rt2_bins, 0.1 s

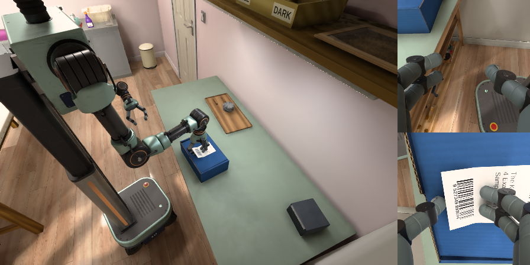R 406 -287 105, -5 1 -100, 98 -19 -5, 38, tips 0 -29 146, 12 26 146, -12 25 146. L 267 99 141, -3 -87 -50, -98 12 -14, 49, tips 0 34 145, 12 -32 147, -12 -33 147. Base. Camera 24 -793 925, 42 54 -73, 78 -63 -2

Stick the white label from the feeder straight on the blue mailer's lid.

0 127 129 128 129 130 128 160 128 128 128 128 129 128 128 129 128 128 128 128 128 128 128 154 128 128 128 128 128 128 128 128 128 128 128 128
